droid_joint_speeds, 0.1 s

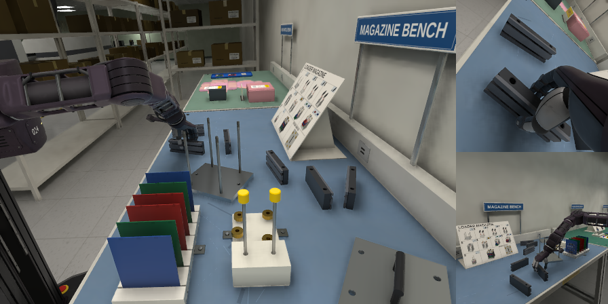R joints 96 12 -119 88 -109 30 -140, 527 95 33, 0 0 -100, 63 78 0, 35, tips 13 16 104, 18 63 105, 3 63 105, -10 64 102, -23 65 92. Torso joints 618. Base. Camera 379 -807 415, 30 85 -43, 93 -36 -6

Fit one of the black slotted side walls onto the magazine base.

[0.00, 0.00, 0.00, 0.00, 0.00, 0.00, 0.00, 0.63, 0.007, 0.042, 0.001, 0.000, -0.042, 0.000, 0.000, -0.041, 0.000, 0.000, -0.048, 0.000, -0.001, -0.039, 0.000, 0.000, 0.000, 0.000, 0.00]
